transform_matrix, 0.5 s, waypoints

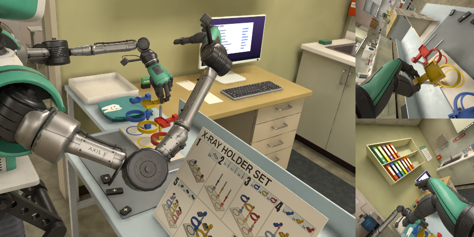R 559 -81 1354, -13 98 -16, 94 18 28, 96, tips 15 -12 123, 21 106 124, 4 106 125, -13 107 122, -28 104 102. L 619 160 1030, 25 0 -97, -2 100 0, 13, tips 15 -31 125, 24 -59 126, 6 -60 125, -10 -43 56, -22 -42 50. Base. Camera -86 -959 1614, 52 73 -45, 84 -54 8
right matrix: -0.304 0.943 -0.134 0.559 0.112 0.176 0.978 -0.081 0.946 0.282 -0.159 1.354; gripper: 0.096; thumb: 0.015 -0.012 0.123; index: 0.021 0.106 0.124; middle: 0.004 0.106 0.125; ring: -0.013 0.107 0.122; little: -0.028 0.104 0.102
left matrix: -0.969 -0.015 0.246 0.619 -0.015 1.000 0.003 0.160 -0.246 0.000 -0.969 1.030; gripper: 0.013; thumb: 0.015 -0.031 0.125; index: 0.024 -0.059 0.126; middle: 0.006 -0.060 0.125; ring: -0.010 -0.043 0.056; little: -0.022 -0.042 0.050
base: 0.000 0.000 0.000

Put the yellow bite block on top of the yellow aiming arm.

right matrix: -0.303 0.944 -0.133 0.559 0.112 0.174 0.978 -0.081 0.946 0.282 -0.158 1.354
left matrix: -0.976 -0.068 0.209 0.619 -0.068 0.998 0.006 0.160 -0.209 -0.008 -0.978 1.017; gripper: 0.000; thumb: 0.019 -0.058 0.115; index: 0.021 -0.043 0.120; middle: 0.005 -0.049 0.119
base: 0.000 0.000 0.001
